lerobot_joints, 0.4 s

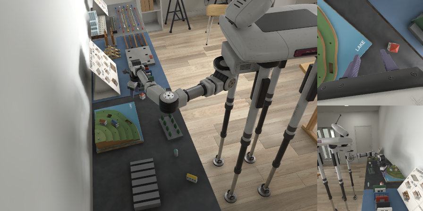R joints -31 93 86 102 -85 -87 -42, 755 -188 103, 18 -6 -98, -48 -88 -3, 54. Torso joints 599. Base. Camera 637 1021 1084, -2 -74 -68, -99 10 -8
{"j1.pos": -30.8, "j2.pos": 92.6, "j3.pos": 85.9, "j4.pos": 101.9, "j5.pos": -84.9, "j6.pos": -86.8, "j7.pos": -42.4, "grip.pos": 49, "t1.pos": 599.3, "forward.pos": 0.0, "left.pos": 0.0, "turn_left.pos": 0.0}

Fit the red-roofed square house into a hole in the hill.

{"j1.pos": -25.4, "j2.pos": 91.3, "j3.pos": 85.1, "j4.pos": 101.8, "j5.pos": -87.5, "j6.pos": -87.4, "j7.pos": -30.6, "grip.pos": 49, "t1.pos": 598.3, "forward.pos": -0.2, "left.pos": 0.0, "turn_left.pos": 0.0}
